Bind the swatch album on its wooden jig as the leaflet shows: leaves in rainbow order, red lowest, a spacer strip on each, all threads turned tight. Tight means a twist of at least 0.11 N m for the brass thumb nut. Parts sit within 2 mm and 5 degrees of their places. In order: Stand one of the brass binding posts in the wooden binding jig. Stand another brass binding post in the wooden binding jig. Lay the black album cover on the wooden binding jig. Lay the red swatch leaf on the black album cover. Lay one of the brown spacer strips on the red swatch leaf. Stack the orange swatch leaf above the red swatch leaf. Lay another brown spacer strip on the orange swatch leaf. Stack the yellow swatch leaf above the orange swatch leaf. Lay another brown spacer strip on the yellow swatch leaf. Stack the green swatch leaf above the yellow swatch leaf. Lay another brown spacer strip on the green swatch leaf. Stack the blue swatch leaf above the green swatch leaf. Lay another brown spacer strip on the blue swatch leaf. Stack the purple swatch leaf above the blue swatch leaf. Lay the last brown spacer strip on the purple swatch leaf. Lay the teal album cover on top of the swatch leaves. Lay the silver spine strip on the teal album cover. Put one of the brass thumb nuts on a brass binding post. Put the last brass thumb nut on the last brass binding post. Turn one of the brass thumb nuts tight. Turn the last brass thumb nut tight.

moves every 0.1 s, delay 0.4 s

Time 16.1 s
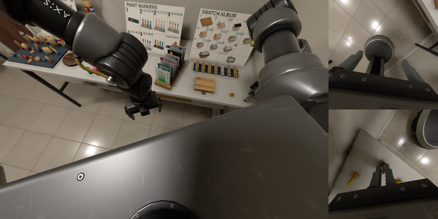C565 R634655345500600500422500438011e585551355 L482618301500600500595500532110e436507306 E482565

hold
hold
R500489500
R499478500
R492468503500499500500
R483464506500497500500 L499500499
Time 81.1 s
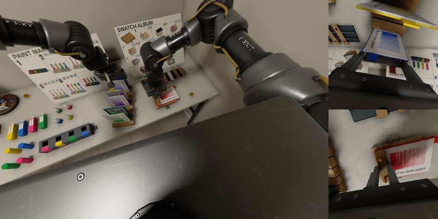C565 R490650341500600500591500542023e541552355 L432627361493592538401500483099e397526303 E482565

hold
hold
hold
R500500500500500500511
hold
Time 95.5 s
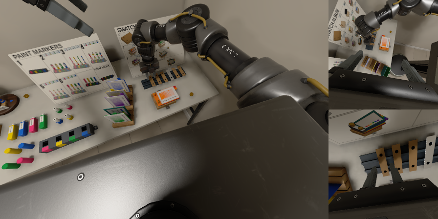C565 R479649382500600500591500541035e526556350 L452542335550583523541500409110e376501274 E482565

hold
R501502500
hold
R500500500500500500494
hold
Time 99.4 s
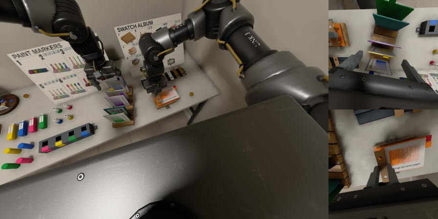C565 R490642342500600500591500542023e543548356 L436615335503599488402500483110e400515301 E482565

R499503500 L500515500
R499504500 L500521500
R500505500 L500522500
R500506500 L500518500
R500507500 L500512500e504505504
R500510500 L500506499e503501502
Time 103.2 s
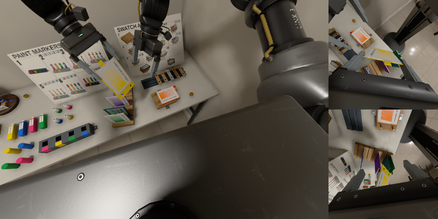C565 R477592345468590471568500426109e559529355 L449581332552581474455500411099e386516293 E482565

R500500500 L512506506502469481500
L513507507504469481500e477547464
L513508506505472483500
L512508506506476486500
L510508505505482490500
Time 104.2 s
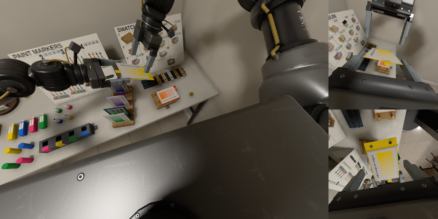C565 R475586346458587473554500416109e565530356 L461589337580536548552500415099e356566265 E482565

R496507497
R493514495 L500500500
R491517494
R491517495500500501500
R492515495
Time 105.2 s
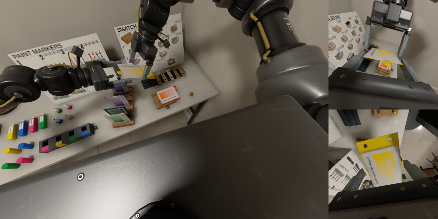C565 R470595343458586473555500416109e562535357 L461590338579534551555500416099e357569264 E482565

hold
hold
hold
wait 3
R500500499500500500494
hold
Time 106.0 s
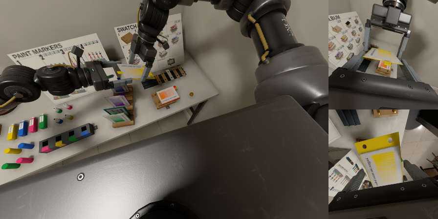C565 R470596343458586473554500416109e561536357 L461590338579534551555500416099e356569264 E482565

R500500500500500500494
hold
R500500500500500500494
hold
hold
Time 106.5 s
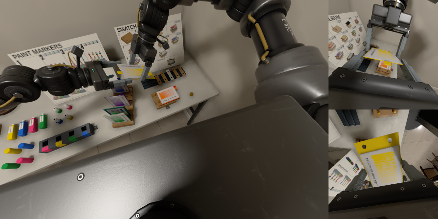C565 R470596343458586473554500416099e561536357 L461590338579534551555500416099e356569264 E482565

L500500499500501500511
hold
L501500500
hold
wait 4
L495498497
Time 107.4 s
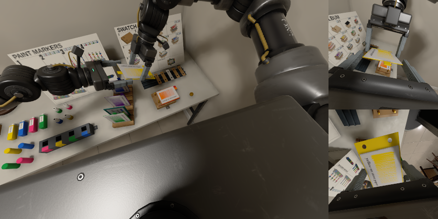C565 R470596343458586473554500416099e561536357 L462590338579534551554500416110e357569264 E482565

L488494492
R505502500500497500500 L482485488
R514506501501492499500e506495499 L481474487
R524511502502485498500 L485460488500501500500
R532515503502477497500 L492447490499503501500
R533518503503471496500 L493444486498508504500e495457496
R531519504505467496500 L488447478496514508500e498453494
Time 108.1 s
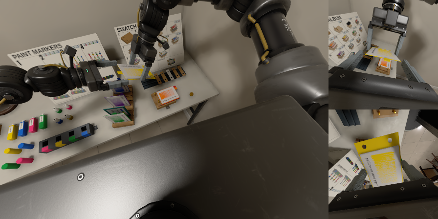C565 R471596343458586472556500417099e562537357 L457587335579534551554500416110e354566259 E482565

R524519502505465497500 L485464470495521512500e500460497
R518518500505464497500 L485488467495528516500e504468507
R512516500506463498500e467479493 L489508471496532518500e511471520
R509516502506464499500e466479491 L495519478497532519500e517471531
R507516503506464500500e468485492 L499523483499532519500e524469537
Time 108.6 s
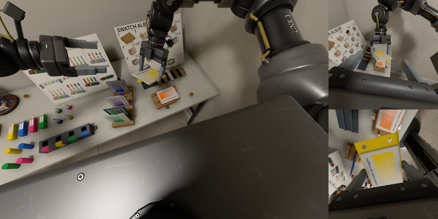C565 R485605345477590463586501449099e561533356 L450561326582540541544500410110e349547253 E482565

R505516502506464501500 L500525486502533520500e530465540
R503516502506464502500 L498526487505533520500e534464538
R503516501505464502500e479499495 L495527487507532519500e535463531
R504517502505463503500 L492530486509532518500e534462523
R505517503505464504500 L489532485511533517500e530467517
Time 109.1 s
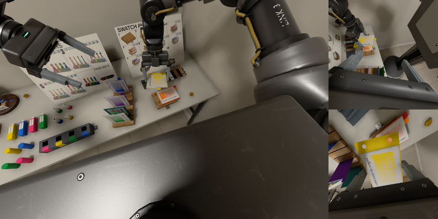C565 R492614346505594466599500513099e546525353 L446564313574567495492501400110e357531264 E482565

R507518504504464505500 L489534485512532516500e526477515
R510518504504464505500 L490536486513532513500e523481512
R512519504503464506500 L494540489514533511500e521489514
R513518504502465506500 L499544494515532508500e521502520
R514519503502465507500e520509508 L505548499513529506500e520515526
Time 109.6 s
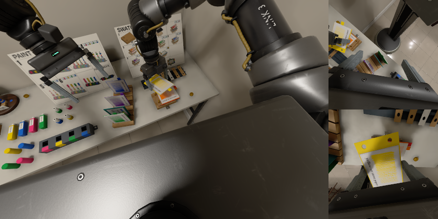C565 R494623347518597483569500573099e536523350 L442579305537589472437501423110e373513278 E482565

R514519502501465508500e528516511 L508547503509521503500e518523527
R514518500499466507500e530520511 L508541504505513501500
R511515499499470506500 L504530503
R506513497499477505500 L501518501501501500500
R502510497499484504500 L500507499
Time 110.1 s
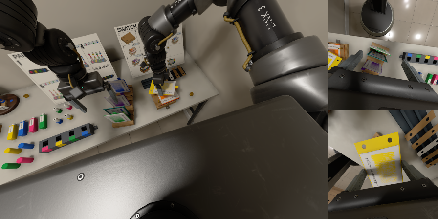C565 R500633349513599499509500600099e540525352 L440601301505598483404500471110e384511289 E482565

R500507497499490502500 L500501499501500500500
hold
hold
L500500500
hold
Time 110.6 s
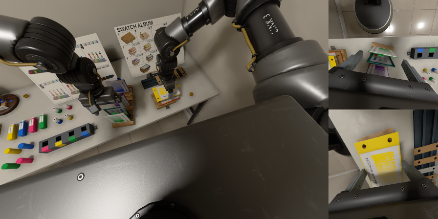C565 R505641349502600501461500592099e551532355 L443615302502599487402500482110e388520296 E482565

R500501500 L500504499
R499502499 L499512499
R499504499 L499519500
R499504500e503508502 L500521500
R500505500e506511503 L500520500
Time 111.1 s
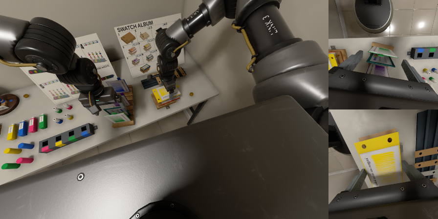C565 R505642348501600501458500591099e551533356 L443615302502599488402500482110e387520296 E482565

R500506500e503510502 L500515500
R500509500e502511502 L500508500500500500500
R500512499e502512502 L500503499
R500513500e499511501 L500501500500500500494
R500512500e499509501
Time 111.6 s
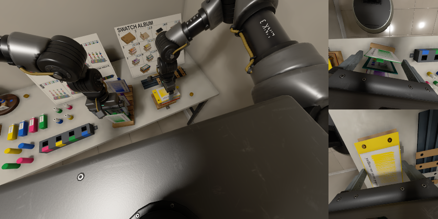C565 R505644348501600500458500591099e552536356 L442625302502599488402500482110e388528298 E482565

R500508500e500505501
Re499502500
L500500499500500500494
hold
L500499499500500500494
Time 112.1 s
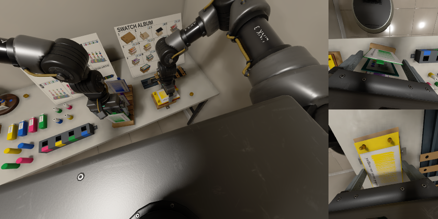C565 R505650348501600500458500591099e551542357 L442626302502599488402500482104e388530299 E482565

hold
L500499500500500500494
hold
hold
hold
hold
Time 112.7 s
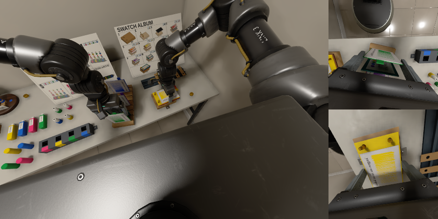C565 R505650348501600501458500591099e551542357 L442626302502599488402500482099e388530299 E482565

R500500500500500501511 L500491500
L500481500
L501471500
R500498499 L501464500e500469489
R500491500 L500459499e499465486
R500482501500501500500 L500456499e500466484
R496476504500506499500 L500456500e499468482
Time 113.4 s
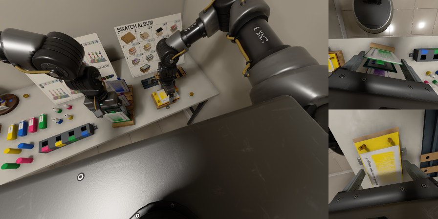C565 R505650348500600500458500591110e552542357 L442621302502599488402500482099e387527298 E482565

R491475510500513499494 L500456500e499469481
R486480519500522499500 L500456500e500470481
R485487526500529499500 L500459499498500500500e501474483
R485490531500533499494 L504472497493499499500e504485492
R487493532500534500500 L508487494488498498500e507497503
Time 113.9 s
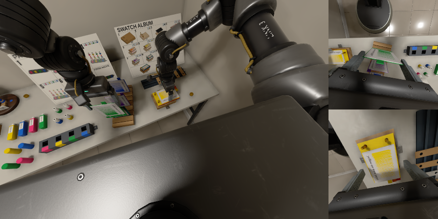C565 R503643350501600501464500593110e552538357 L442599302502599488402500482099e387510290 E482565

R489496531500534500494 L508496494487497498500
R491499531500533499500 L506499495490497498500
R492503529500533499494
R492506528501534500500
R492511527501533501494 L500499499500500500500
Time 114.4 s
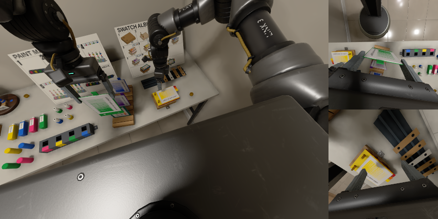C565 R496637364502600499519500598092e547536356 L444584300505597477402500480099e388500284 E482565

R493515526501532501500
R494518522502529501494
R495518517502523500500
R496517512502516500494
R497515506502510501500
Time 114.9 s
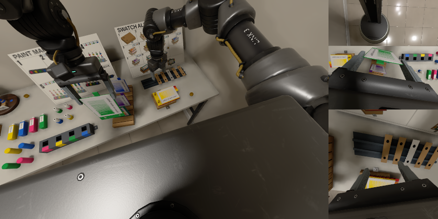C565 R492640380501600498573501569080e541543355 L446584299506595471402500478099e389501286 E482565

R499509503501504501494 L500500499
R501503501501501500500
R500500500501500500494
hold
R500499500500500500494
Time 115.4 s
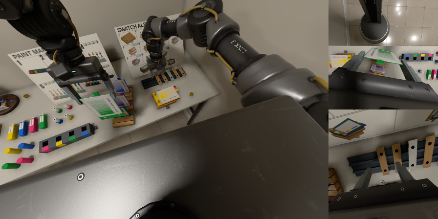C565 R489649386500600500591500541062e535554354 L446584299506595471402500478099e389501286 E482565

hold
R501500500500500500494 L500500500
L500501499
R500500500500500500494
hold
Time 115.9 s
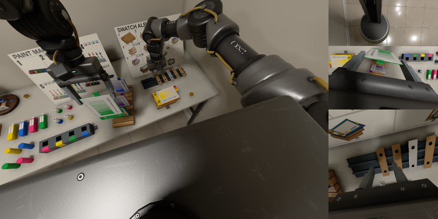C565 R489649386500600500591500541050e535554354 L446584299506595471402500478099e389501286 E482565

hold
hold
R500509499
R500518499
R500519499500499500497
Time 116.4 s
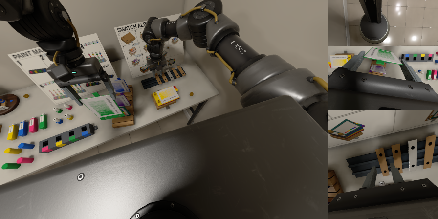C565 R489649386500600500591500541038e535554354 L445584299506595471402500478099e389501286 E482565

R499514500500499500497
R500507500
hold
hold
hold
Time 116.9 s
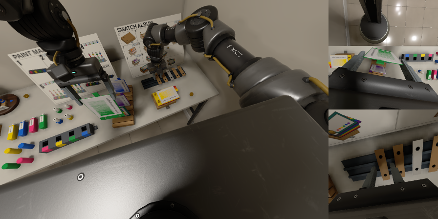C565 R489655386500600500591500541035e534558353 L445584299506595471402500478099e389501286 E482565

R500500501500500500494
hold
R500500500500500500494
hold
R500500499500500500494
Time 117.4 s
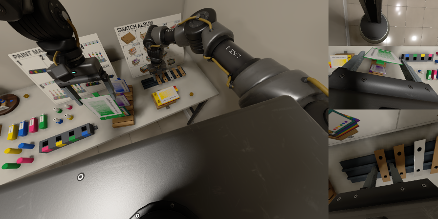C565 R489657386500600500591500541029e533560353 L445584299506595471402500478099e389501286 E482565

hold
R500500500500500500494
hold
hold
hold
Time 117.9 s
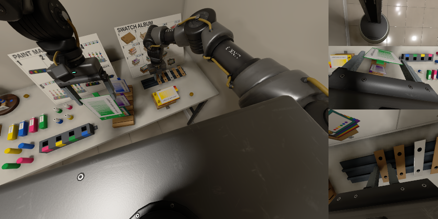C565 R489657386500600500591500541023e533560353 L445584299506595471402500478099e389501286 E482565

R500489500
R500477498
R499465491499501500500
R498460480
R497465462499500499500
R497475447e516473503
R498489438e512480502
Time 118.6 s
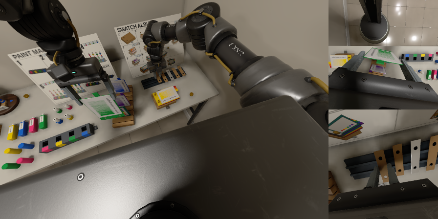C565 R489650385500600500591500541023e535556353 L445584299506595471402500478099e389501286 E482565

R501501437499500500500e507494501
R502508442e503504501
R503510451
R504510464500499500500
R503509476
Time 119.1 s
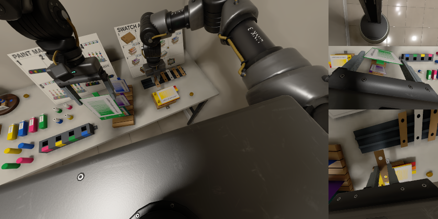C565 R488637362501600500591499541023e543543356 L445584299506595471402500478099e389501286 E482565

R502505488
hold
hold
R500500500
hold
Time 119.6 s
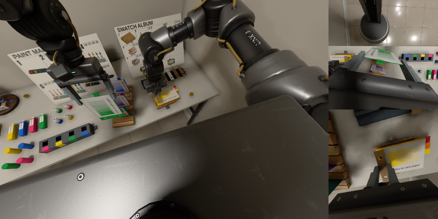C565 R490642342500600501591500542023e543546356 L445584299506595471402500478099e389501286 E482565

R499502500
R499504500
R499505500
R500504500
R500505500
R500507500
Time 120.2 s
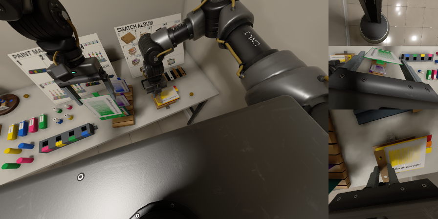C565 R490643342500600500591500542023e543547356 L445584299506595471402500478099e389501286 E482565

R500509500
R500511500
R500511500
R500508500
R500504500
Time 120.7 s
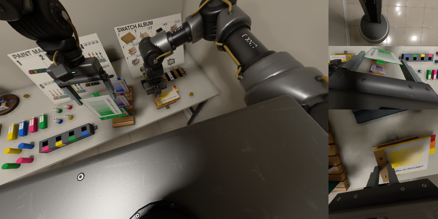C565 R490645342500600500591500542023e542549356 L445584299506595471402500478099e389501286 E482565

hold
hold
R500500500500500500511
hold
hold
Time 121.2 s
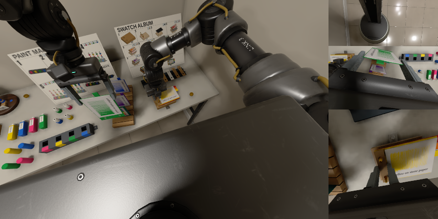C565 R490650342500600500591500542023e541553356 L445584299506595471402500478099e389501286 E482565

hold
L500500501499499500500
L502500502497495499500
R501498500 L503501504496489499500
R500490500 L505502507493483498500
R499479500499502500500 L508503510491478496500
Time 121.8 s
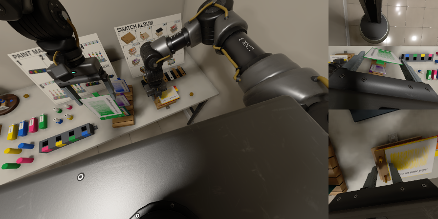C565 R490650342500600500591500542034e541553355 L445584299506595471402500478099e389501286 E482565

R498469501497508499500 L510503513489472493500
R496462502495515498540e502470500 L511503516488469492500
R492457502491524498540e500461497 L512503517488468490500
R490455502488531498540e502463496 L512504518490469489500
R489453502487534499540 L512504520492469487500
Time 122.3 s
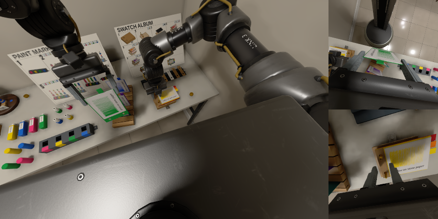C565 R490644342500600499592500540034e542550356 L448585303520591463413500451099e386507288 E482565

R488451502488534501540 L513503522493468486500
R488453502488534502540 L512504522494468485500e469543478
R488454503488534504530 L511504523496469485500
R487455503488535506500 L510503525498468484500
R487457505489534507500 L510502526500468483500
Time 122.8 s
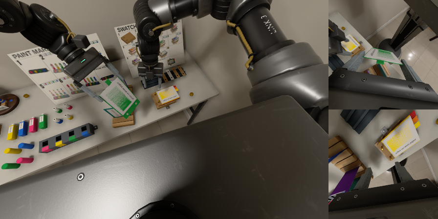C565 R485620343497598481599501490072e545533355 L455587313558576470454500411099e373526285 E482565

R488460505491530507500 L508501526502468484500
R489464505493526507500 L506501526503469485500
R492474503495519506500 L504499523504472486500
R494484502496513504500 L503499520505476488500e495525486
R497493502498506502500 L502500514505482492500
